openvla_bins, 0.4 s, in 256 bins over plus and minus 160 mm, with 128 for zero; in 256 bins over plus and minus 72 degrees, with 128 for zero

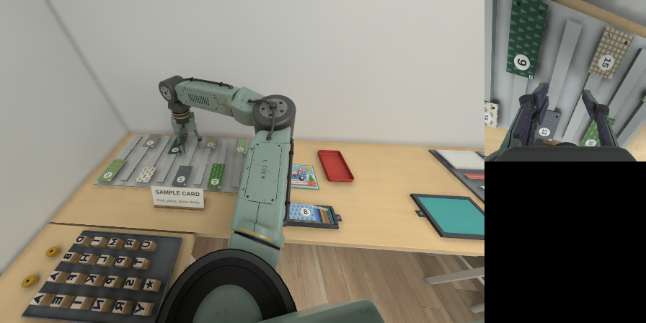R -221 -66 704, 1 70 72, 97 -17 16, 60. Base. Head -11 47. Camera 1334, 0 -68 -73

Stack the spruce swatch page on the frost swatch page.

71 106 167 128 144 145 127 128 128 128 128 128
